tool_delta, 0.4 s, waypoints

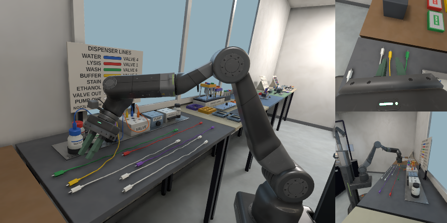R -236 320 527, -36 78 -50, -89 -13 44, 24. Base. Camera 410, 3 28 96, 100 -9 0

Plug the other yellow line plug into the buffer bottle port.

R495498556500513522500 B500500500
